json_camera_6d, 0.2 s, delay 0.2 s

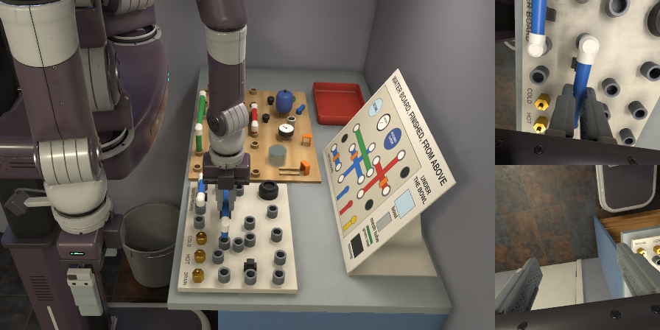R -214 161 709, -4 77 63, -2 -63 77, 94. L -47 81 1068, -4 77 64, 100 3 3, 14. Base. Camera 828, 4 -77 -63
{"right": {"position": [-0.214, 0.161, 0.709], "rotation": [-0.999, -0.017, -0.040, -0.020, -0.634, 0.773], "gripper": 0.094}, "left": {"position": [-0.047, 0.081, 1.068], "rotation": [-0.008, -0.640, 0.769, 0.999, 0.028, 0.034], "gripper": 0.014}, "base": [0.000, 0.000, 0.000]}

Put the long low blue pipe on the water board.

{"right": {"position": [-0.214, 0.161, 0.710], "rotation": [-0.999, -0.016, -0.039, -0.020, -0.634, 0.773], "gripper": 0.094}, "left": {"position": [-0.048, 0.084, 1.066], "rotation": [-0.008, -0.638, 0.770, 0.999, 0.027, 0.033], "gripper": 0.000}, "base": [0.000, 0.000, 0.000]}
